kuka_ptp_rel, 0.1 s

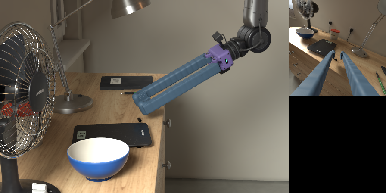R joints 82 55 124 123 63 -8, 435 -696 63, 81 -39 -45, -36 -92 14, 32. Torso joints 217. Camera 1370 399 539, -62 -72 -30, -76 65 -1

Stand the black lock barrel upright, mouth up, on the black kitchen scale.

PTP_REL {A1 0.25, A2 1.09, A3 0.30, A4 0.50, A5 2.31, A6 0.73}
